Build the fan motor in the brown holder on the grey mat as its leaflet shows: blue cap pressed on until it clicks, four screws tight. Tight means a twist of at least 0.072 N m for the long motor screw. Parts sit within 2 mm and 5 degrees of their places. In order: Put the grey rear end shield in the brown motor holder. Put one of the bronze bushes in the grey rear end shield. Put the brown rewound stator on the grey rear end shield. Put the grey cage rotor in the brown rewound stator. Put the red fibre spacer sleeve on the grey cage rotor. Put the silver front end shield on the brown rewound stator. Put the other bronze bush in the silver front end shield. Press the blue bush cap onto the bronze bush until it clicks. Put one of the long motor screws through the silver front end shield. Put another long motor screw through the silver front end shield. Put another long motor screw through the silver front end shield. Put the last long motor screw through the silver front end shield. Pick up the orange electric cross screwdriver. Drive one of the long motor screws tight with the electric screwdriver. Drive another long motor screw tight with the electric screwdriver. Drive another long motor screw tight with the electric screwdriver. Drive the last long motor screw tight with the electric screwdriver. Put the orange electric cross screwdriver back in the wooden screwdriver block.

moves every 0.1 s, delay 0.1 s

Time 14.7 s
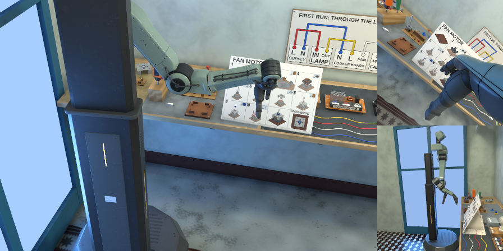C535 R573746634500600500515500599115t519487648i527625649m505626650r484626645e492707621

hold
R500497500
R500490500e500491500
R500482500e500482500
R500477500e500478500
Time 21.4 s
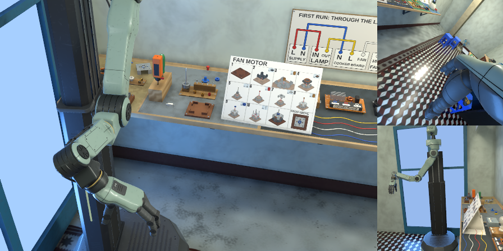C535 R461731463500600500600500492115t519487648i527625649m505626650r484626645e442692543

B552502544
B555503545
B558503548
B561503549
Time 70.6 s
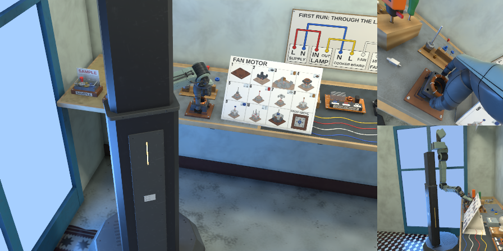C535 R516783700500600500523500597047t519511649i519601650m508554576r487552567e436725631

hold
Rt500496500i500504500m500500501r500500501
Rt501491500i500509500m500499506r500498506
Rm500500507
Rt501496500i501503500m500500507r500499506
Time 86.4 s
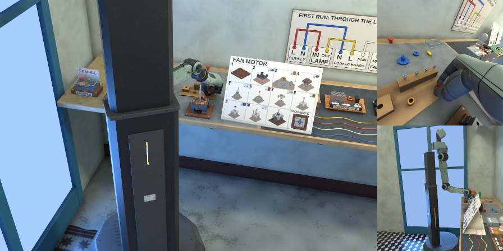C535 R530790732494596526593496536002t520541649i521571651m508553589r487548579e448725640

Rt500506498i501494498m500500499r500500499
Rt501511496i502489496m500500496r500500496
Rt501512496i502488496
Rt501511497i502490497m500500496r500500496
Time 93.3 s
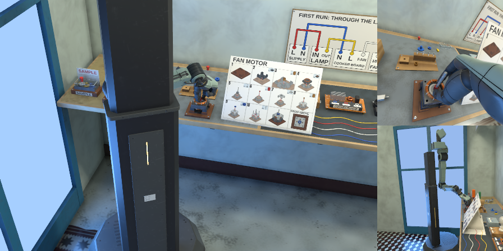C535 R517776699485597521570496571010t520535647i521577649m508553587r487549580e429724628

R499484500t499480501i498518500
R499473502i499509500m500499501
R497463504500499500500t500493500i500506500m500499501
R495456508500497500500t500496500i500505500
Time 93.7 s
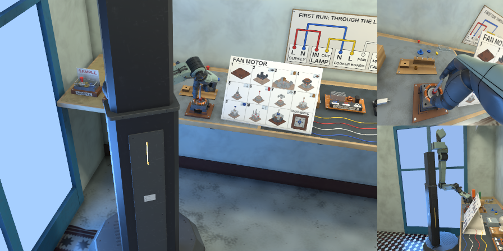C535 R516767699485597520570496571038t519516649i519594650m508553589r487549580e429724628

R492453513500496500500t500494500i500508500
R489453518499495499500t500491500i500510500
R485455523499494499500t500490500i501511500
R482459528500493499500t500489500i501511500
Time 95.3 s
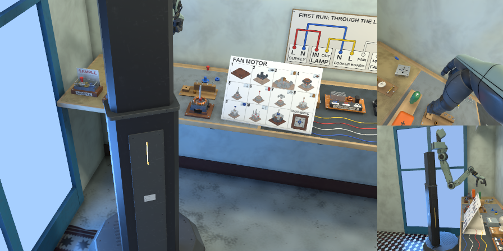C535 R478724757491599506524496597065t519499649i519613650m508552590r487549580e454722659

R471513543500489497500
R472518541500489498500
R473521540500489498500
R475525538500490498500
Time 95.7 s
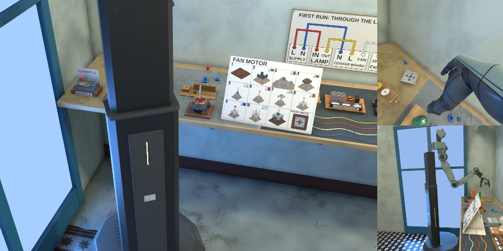C535 R466731775494600503507498600065t519499649i519613650m508552590r487549580e453719670

R476529536500491498500
R478534533500491498500
R479537531501492498500
R482541527501493498500
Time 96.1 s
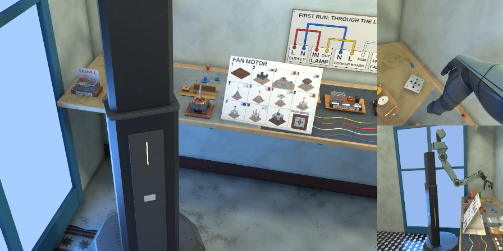C535 R455744790497600500492500600065t519499649i519613650m508552590r487549580e451715679

R485544523501494498500
R488547519501495499500
R491549514501497499500
R494545509501498499500
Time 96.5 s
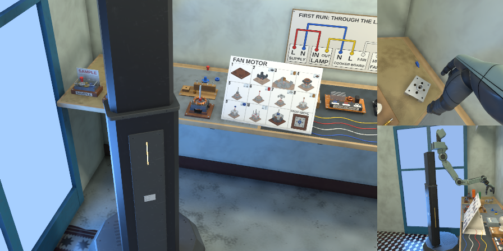C535 R449763800500600499484501599065t519499649i519613650m508552590r487549580e450711686

R497539505
R499529502
R500521500
R501511500501500500500
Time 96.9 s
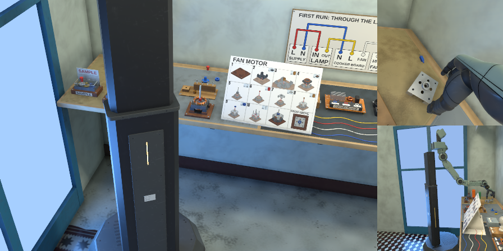C535 R447778802500600499482501598065t519499649i519613650m508552590r487549580e449710689

hold
hold
hold
R499507499
R499514499
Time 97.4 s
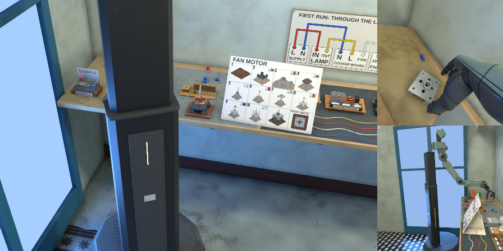C535 R448780802500600500482500598065t519499649i519613650m508552590r487549580e449709689

R499515499
R499513500
R500512500
R500511500
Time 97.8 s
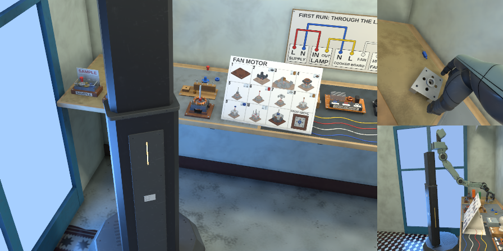C535 R447786802500600500482500598065t519499649i519613650m508552590r487549580e449709690

R500507500
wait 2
Rt500502500i500498500
Rt500506500i500495500
Ri500495500
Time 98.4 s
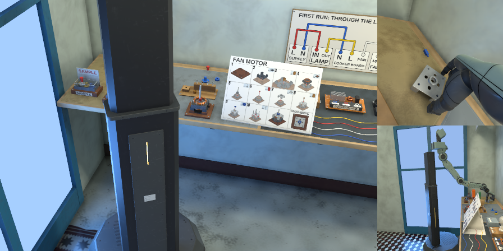C535 R447789802500600500482500598064t519499649i520613650m508552590r487549580e449708691

Rt500505500i500495500
Rt500505500i500495500
Rt500505500i500495500
Rt500505500i500495500
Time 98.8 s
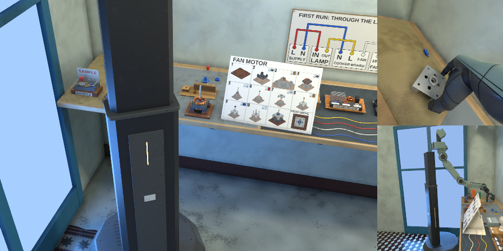C535 R447789802500600500482500598054t519506649i520606650m508552590r487549580e449708691

Rt500505500i500499500
Rt501510500i501489500m500500498r500500499
Rt501522499i502477499m500500496r500500496
Rt502531496i503467496
Rt501531496m500500496r500500496
Rt502533495i503467495m500500496r500500497
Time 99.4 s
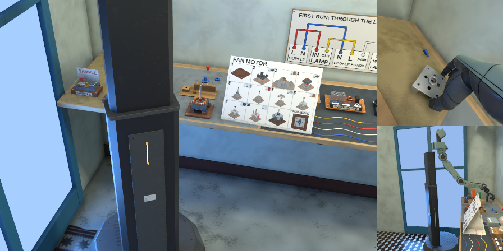C535 R447789802500600500482500598048t520510649i520602650m508552586r487549576e449708691

Rm500500496r500500497
Rm500500496r500500497
R501499500m500500496r500501497
R503492501
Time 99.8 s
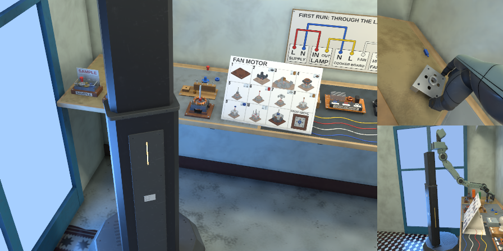C535 R447790802500600500482500598048t520510649i519603650m508552581r487549573e449708691

R506484502t501532496m500500497r500501497
R511475502
R516468501m500501498r500501498
R522463497500501501500
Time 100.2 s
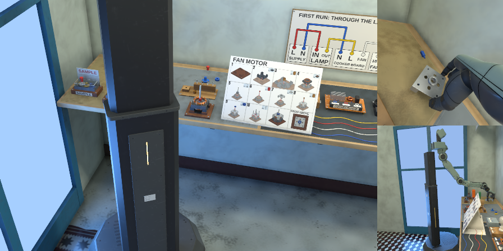C535 R450783803500600500482500598048t519510649i519602650m508552577r487550569e450709690

R527462491500503501500m500501499r499502499
R530464484500503500500
R532466480499503500500
R533470475499504501500
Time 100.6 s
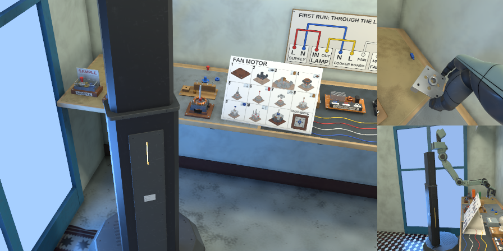C535 R461767799500600501485499599049t519510649i519602650m508554576r486552568e454712685

R533473473499504501500
R533478469499504500500
R533479467499504500500
R533482465499504500500
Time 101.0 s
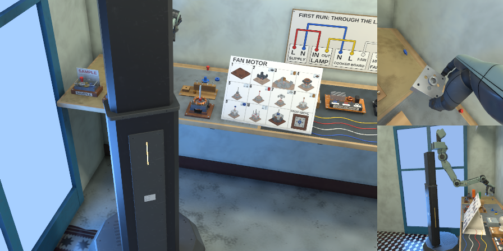C535 R476755787499600501491499600049t519510649i519602650m508554576r486552568e457715677

R533484464499504500500
R532486463499505501500
R531488462499505501500
R530490460498504500500
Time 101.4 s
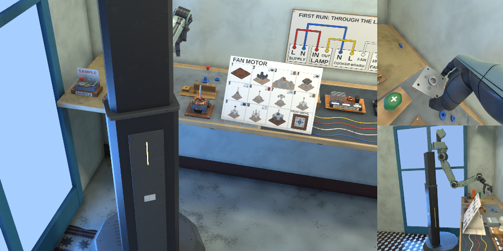C535 R490747771499600502498498600049t519510649i519602650m508554576r486552568e460719667

R530491460498504500500
R529493459499505500500
R529494458499505500500
R528496457499505501500
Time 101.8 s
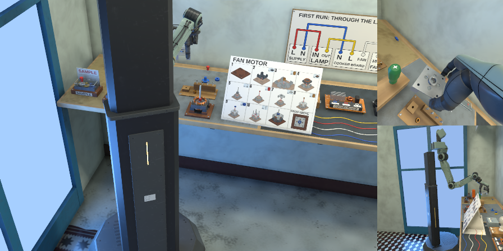C535 R503743753499600501505499600049t519510649i519602650m508554576r486552568e461721659

R527498457499505501500
R525499456499504500500
R524501455499504500500
R523503454499505500500
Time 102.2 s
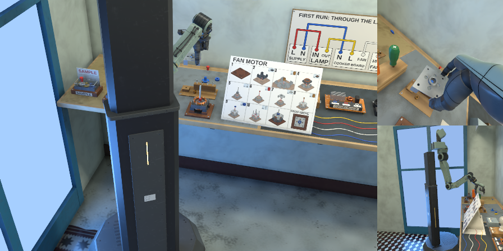C535 R515742734498600501512499599049t519510649i519602650m508554576r486552568e461723650

R520506454499505500500
R517509453499505500500
R512512454498504501500
R505515460498503501500
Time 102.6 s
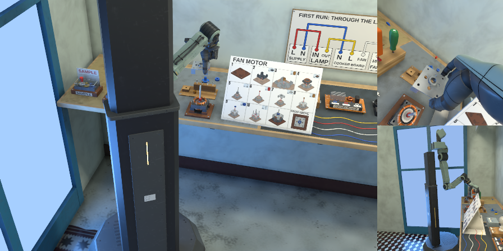C535 R524744714498600502520499598049t519510649i519602650m508554576r486552568e457724642

R499517468499502500500
R494515478
R493511487499501500500
R496506494
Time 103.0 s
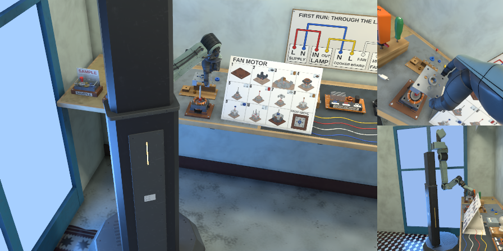C535 R524751699498600501523500597049t519510649i519602650m508554576r486552568e450725637

hold
R500500500
hold
hold
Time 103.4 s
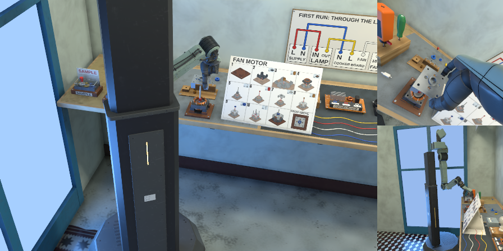C535 R523752698498600500524500597049t519510649i519602650m508554576r486552568e448725636

R499500500
R499501501
R499507501
R499513500
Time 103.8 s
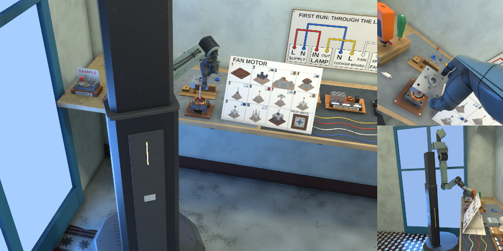C535 R522753698498600500524500597049t519510649i519602650m508554576r486552568e447725636

R499514499
R500511500
R500508500
R500505500
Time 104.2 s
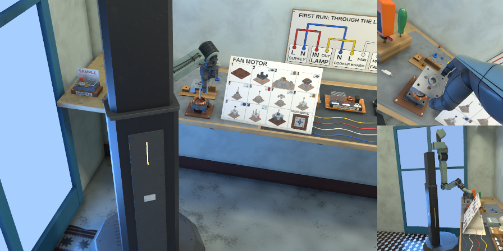C535 R522759698497600500524500597049t519510649i519602650m508554576r486552568e446726635

R500504500
R500504500
hold
hold
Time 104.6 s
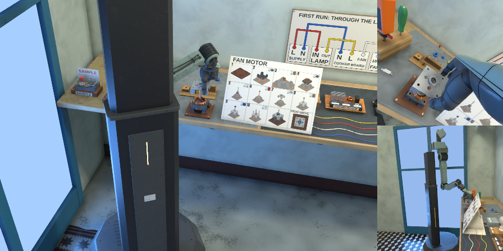C535 R522761698497600500524500597049t519510649i519602650m508554576r486552568e445726635

hold
R500511500
R499523499
R499527499
R500526500
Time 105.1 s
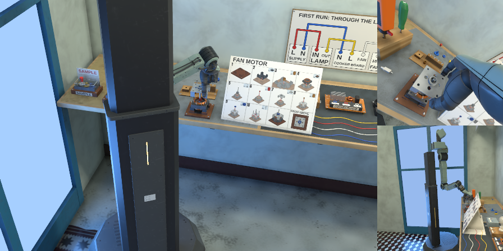C535 R522766698497600500524500597049t519510649i519602650m508554576r486552568e444726634

R500520500
R499513500
R500507500
R500504500
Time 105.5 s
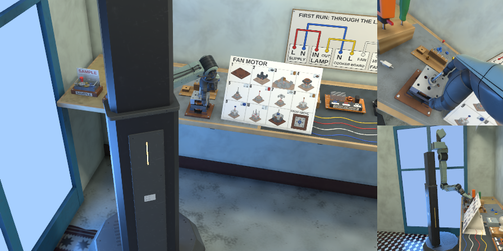C535 R522775698497600500524500597049t519510649i519602650m508554576r486552568e443726634

R500503500
R500502500
R500502500
R500503500
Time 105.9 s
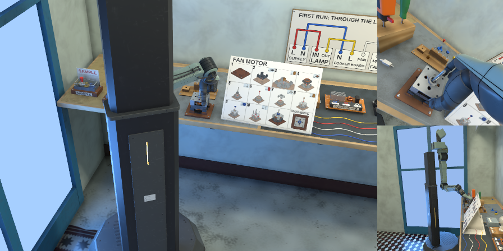C535 R522776698497600500524500597049t519510649i519602650m508554576r486552568e442726634

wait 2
R500501500t501517499i501484499
Rt500499500i500499500
Ri500501500
hold
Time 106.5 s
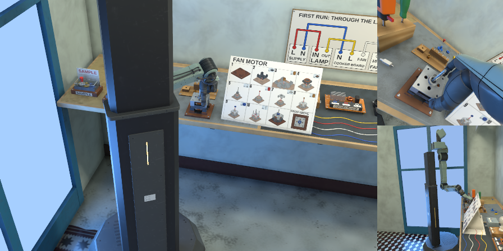C535 R522777698498600500524500597050t519509649i519603650m508554576r486552568e442726634

Rt501500500i501500500
Rt500499500i500501500
Rt500496500i500504500m500500501r500500501
Rt500492500i500508500m500499506r500498505
Ri500508500m500500507r500499506
Rt500496500i500503500m500500507r500499506
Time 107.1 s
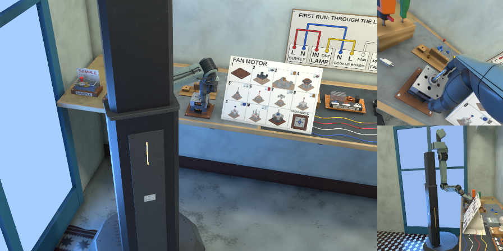C535 R522777698497600500524500597058t519503649i519609650m508553578r486551569e442726634

Rt500499500m500500507r501499506
Rt500501500m500499506r501498505
Rr501498504
Rm500500502r500499502
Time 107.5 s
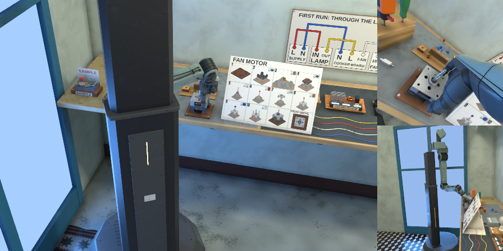C535 R522777698497600500524500597064t519500649i519612650m508553588r487549577e442726634

R500495500t500503500i500496500
R500488500t500507500i500492500
R500477501500501500500t500510500i500490500
R499467502500502500500t500511500i500489500
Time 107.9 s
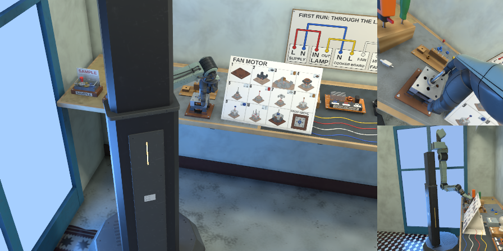C535 R522775698498600500524500597058t520503649i519608650m508553589r487548579e442726634

R498461505501505501500t500511500i500489500
R497458510502509501500t500511500i500489500
R496464515502513501500t500510500i500489500
R495477518502515502500t500509500i500489500
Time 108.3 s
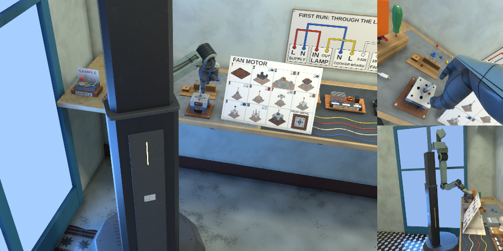C535 R521758700497600502532499595037t519517649i519594650m508553589r487548579e443726634

R494490519503516502500t500509500i501489500
R494498518503516502500t500509500i500496500
R494503518503516502500t500508500i500495500
R494507518503516501500t501504499i501493499m500500499
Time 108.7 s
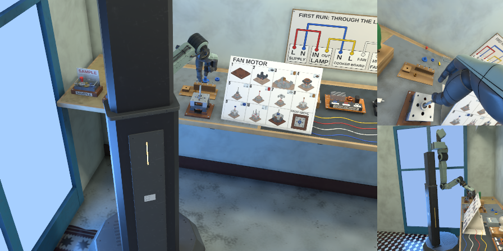C535 R519752709496600506554497584020t519528649i520581650m508553589r487548579e442726633

R494510518503516501500t500499500i500499500m500500501
R494513518503516501500t500501500i500500501
R495515518503517501500t500508499i501493499m500500499r500500499
R494518518502517501500t500501500i500499500m499500500r500500501
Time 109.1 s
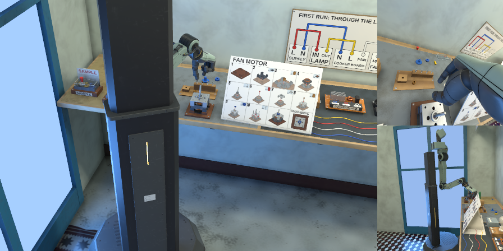C535 R516756717496599511573495568015t520531649i520579650m508553590r487548579e440725631

R494520518503516501500t500500501m499500500
R494521519503516501500t500497501m500500501r500500501
R494523518503516501500
R494526518503516501500
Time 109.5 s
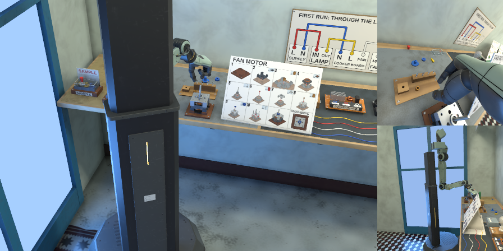C535 R514765725497599516588495547012t520534649i521577650m507553590r487548580e441725630

R494528517503515502500i500501500
R495529515503514501500
R496526512502510501500
R497520507501506501500
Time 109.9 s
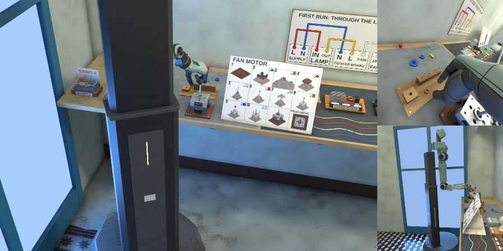C535 R512777733499598520597495525013t520533649i521578650m508553590r487548580e443726634

R499513503
R500505501500501500500
hold
hold
